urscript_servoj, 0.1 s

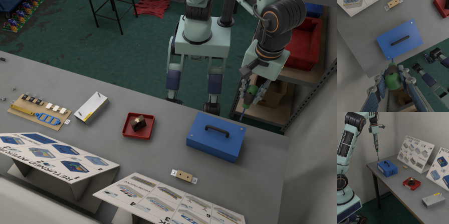R joints 7 29 48 75 -21 85 -116, 510 213 279, 0 1 -100, -42 -91 -1, 30. Torso joints 280. Base. Camera 976 63 875, -52 -14 -84, -18 98 -5
servoj([0.1254, 0.5121, 0.8358, 1.3013, -0.3673, 1.4809, -2.0315])
rq_move(199)
set_torso([0.280])
set_base([0.000, 0.000, 0.0000])

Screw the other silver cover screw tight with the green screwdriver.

servoj([0.1546, 0.5452, 0.9205, 1.3350, -0.4229, 1.4616, -2.3965])
rq_move(255)
set_base([0.000, 0.000, 0.0001])
